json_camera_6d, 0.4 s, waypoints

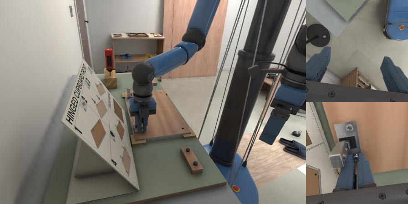R -44 101 683, -5 87 49, 97 -8 23, 10. L 304 68 441, -9 87 49, 67 -31 67, 94. Base. Camera 483, 4 -87 -49
{"right": {"position": [-0.044, 0.101, 0.683], "rotation": [-0.242, -0.487, 0.839, 0.969, -0.078, 0.234], "gripper": 0.010}, "left": {"position": [0.304, 0.068, 0.441], "rotation": [-0.732, -0.392, 0.557, 0.675, -0.310, 0.670], "gripper": 0.094}, "base": [0.000, 0.000, 0.000]}

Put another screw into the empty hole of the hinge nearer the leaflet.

{"right": {"position": [-0.044, 0.102, 0.683], "rotation": [-0.242, -0.488, 0.839, 0.969, -0.077, 0.235], "gripper": 0.021}, "left": {"position": [0.303, 0.068, 0.441], "rotation": [-0.732, -0.392, 0.557, 0.675, -0.310, 0.670], "gripper": 0.094}, "base": [0.000, 0.000, 0.000]}
